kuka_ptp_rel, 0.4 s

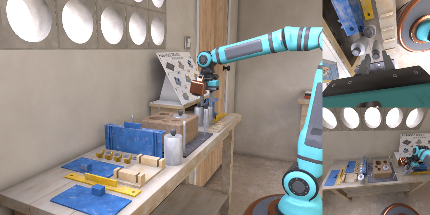R joints 20 -12 115 0 77 -99, 503 -161 117, 0 0 -100, -98 19 0, 34. Camera 304 1252 385, 29 -94 -20, -96 -30 -1

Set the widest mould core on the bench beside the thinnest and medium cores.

PTP_REL {A1 -5.50, A2 -0.10, A3 -4.05, A4 -0.03, A5 4.16, A6 5.50}
